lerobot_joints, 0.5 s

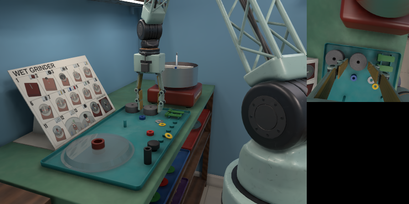R joints 41 31 118 0 31 -132, 527 -424 45, 0 0 -100, -100 -1 0, 84. Torso joints 22. Base. Camera 114 549 408, 36 -88 -31, -93 -38 0
{"j1.pos": 40.5, "j2.pos": 31.1, "j3.pos": 118.0, "j4.pos": 0.2, "j5.pos": 31.0, "j6.pos": -131.5, "grip.pos": 48, "t1.pos": 22.3, "forward.pos": 0.0, "left.pos": 0.0, "turn_left.pos": 0.0}

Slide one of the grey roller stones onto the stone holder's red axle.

{"j1.pos": 40.6, "j2.pos": 31.3, "j3.pos": 118.4, "j4.pos": 0.2, "j5.pos": 30.1, "j6.pos": -132.1, "grip.pos": 40, "t1.pos": 22.4, "forward.pos": 0.0, "left.pos": 0.0, "turn_left.pos": 0.0}
